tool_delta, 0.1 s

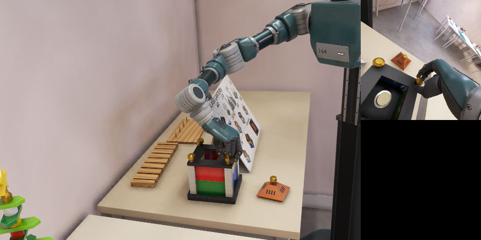R 100 554 1066, 0 100 0, 92 0 -39, 17, tips 15 31 125, 24 64 125, 6 62 125, -10 40 62, -21 39 56. Base. Camera 714, -3 36 93, 100 9 0

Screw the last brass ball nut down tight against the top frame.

R502499500500499550485t502522492i498491497m499492496r500500497l500500499 B500500500
